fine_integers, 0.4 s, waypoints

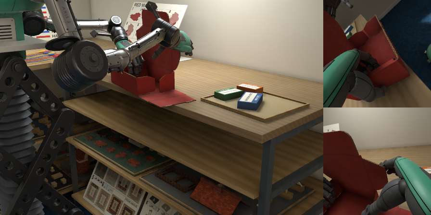R 481 -143 972, 21 75 -63, 98 -13 17, 96, tips 15 -12 123, 21 106 124, 4 106 125, -12 107 121, -28 104 102. L 487 107 847, -2 -13 -99, 14 98 -13, 44, tips 15 -23 124, 21 -81 125, 4 -85 125, -13 -75 121, -28 -70 109. Base. Camera -379 -1084 1205, 62 71 -32, 75 -66 -1
48086,-14329,97215,-18145,-17206,-10255,9600,1488,-1189,12310,2121,10589,12416,392,10599,12536,-1243,10700,12135,-2773,10417,10231,48652,10743,84676,-2243,-31149,2086,4435,1501,-2343,12440,2116,-8056,12532,421,-8501,12529,-1278,-7456,12150,-2751,-7027,10944,0,0,0

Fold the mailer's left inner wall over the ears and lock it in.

48082,-14289,97215,-18135,-17220,-10246,9600,1493,-1195,12329,2120,10576,12439,395,10583,12525,-1239,10685,12109,-2777,10462,10233,48666,10992,84251,-2307,-31250,1237,0,1814,-5547,11229,2008,-5712,12055,423,-7365,12330,-1179,-7128,12050,-2751,-7730,10941,6,14,1
